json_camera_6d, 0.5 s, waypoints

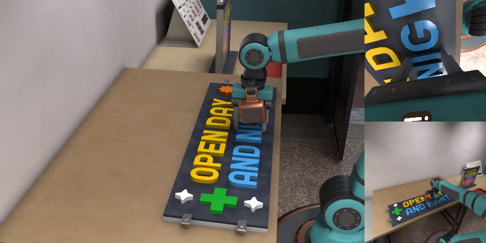R 196 11 1435, 1 88 47, 98 8 -17, 69. Base. Camera 718, 0 -88 -47
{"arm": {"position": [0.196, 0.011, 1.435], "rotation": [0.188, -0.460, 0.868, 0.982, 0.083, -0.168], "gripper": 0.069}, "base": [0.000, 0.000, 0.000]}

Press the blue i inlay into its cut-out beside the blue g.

{"arm": {"position": [0.196, 0.014, 1.436], "rotation": [0.187, -0.461, 0.868, 0.982, 0.082, -0.168], "gripper": 0.084}, "base": [0.000, 0.000, 0.000]}
